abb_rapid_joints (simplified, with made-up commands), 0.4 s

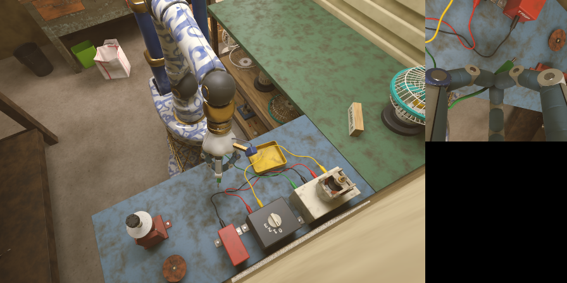R joints -27 -3 -27 107 -16 57 97, 485 -60 179, 33 -20 -92, -5 -98 20, 1, tips 0 -10 132, 6 3 131, -8 5 132. Torso joints 403. Base. Camera 713 -155 775, -47 18 -86, 45 89 -7
MoveAbsJ [-27.0,-3.3,-27.1,106.6,-15.6,57.5,97.0], v10, fine, tool0;
g_MoveTo 0.8;
Set_thumb [0.0,-9.8,132.2];
Set_index [5.6,2.8,130.6];
Set_middle [-7.6,4.9,132.3];
Set_torso [402.9];
Set_base [0.0,0.0,0.0];

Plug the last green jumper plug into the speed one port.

MoveAbsJ [-30.1,-3.4,-23.0,115.9,-18.4,40.6,93.1], v200, fine, tool0;
g_MoveTo 0.2;
Set_thumb [0.0,-4.8,129.3];
Set_index [0.6,0.0,127.9];
Set_middle [-0.6,0.0,127.6];
Set_base [0.1,0.0,0.0];
